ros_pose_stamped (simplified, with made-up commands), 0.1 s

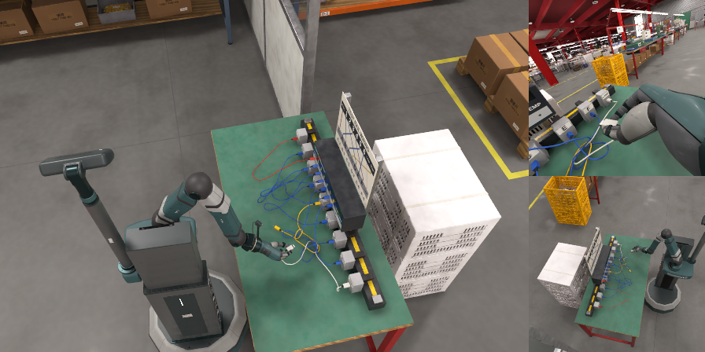R -71 -493 160, 33 -76 -56, -92 -40 0, 5, tips 19 32 124, 15 60 126, 7 45 62. Base. Camera -954 -295 1874, 60 -7 -80, -14 -99 -2
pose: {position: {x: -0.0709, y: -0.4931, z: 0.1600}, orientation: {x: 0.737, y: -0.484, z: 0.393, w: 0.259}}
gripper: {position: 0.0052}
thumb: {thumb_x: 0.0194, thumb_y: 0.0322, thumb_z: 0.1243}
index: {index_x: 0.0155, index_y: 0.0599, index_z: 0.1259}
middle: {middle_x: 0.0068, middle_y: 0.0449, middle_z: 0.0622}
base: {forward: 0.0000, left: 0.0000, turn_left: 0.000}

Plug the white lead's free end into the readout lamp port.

pose: {position: {x: -0.0715, y: -0.4932, z: 0.1599}, orientation: {x: 0.737, y: -0.485, z: 0.394, w: 0.259}}
gripper: {position: 0.0000}
thumb: {thumb_x: 0.0176, thumb_y: 0.0413, thumb_z: 0.1214}
index: {index_x: 0.0164, index_y: 0.0490, index_z: 0.1220}
middle: {middle_x: 0.0067, middle_y: 0.0450, middle_z: 0.0621}
base: {forward: 0.0211, left: 0.0000, turn_left: 0.000}
